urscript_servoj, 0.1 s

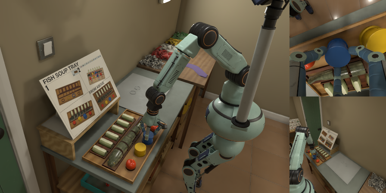R joints -47 44 101 -11 31 17, 330 378 66, 1 0 -100, 78 63 0, 53, tips 0 -34 147, 30 17 146, -31 17 147. Torso joints 291. Base. Camera 93 1206 885, 27 -78 -56, -91 -40 11
servoj([-0.8196, 0.7724, 1.7573, -0.1866, 0.5344, 0.3005])
rq_move(159)
set_thumb([0.000, -0.034, 0.147])
set_index([0.030, 0.017, 0.146])
set_middle([-0.031, 0.017, 0.147])
set_torso([0.291])
set_base([0.000, 0.000, 0.0000])

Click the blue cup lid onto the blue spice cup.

servoj([-0.8191, 0.7789, 1.7556, -0.1880, 0.5298, 0.3019])
rq_move(185)
set_thumb([0.000, -0.027, 0.144])
set_index([0.021, 0.012, 0.144])
set_middle([-0.020, 0.010, 0.144])
